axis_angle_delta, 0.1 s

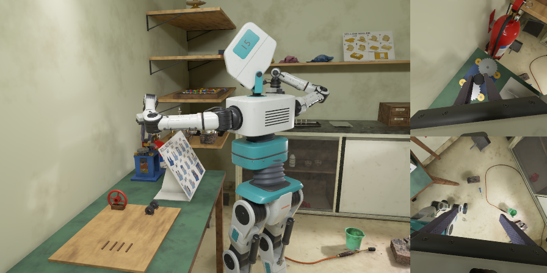R 300 -400 339, 0 0 -100, 0 -100 0, 128. L 609 369 238, 37 0 -93, -2 -100 -1, 32. Base. Camera -958 1050 659, 79 -56 -24, -58 -81 -2

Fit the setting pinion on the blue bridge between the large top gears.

right position: 0.0 0.0 0.0
left position: 0.2 0.1 -0.8; rotation: -0.76 0.65 -0.02 0.5; gripper: 2.3
base: 0.0 0.0 0.0
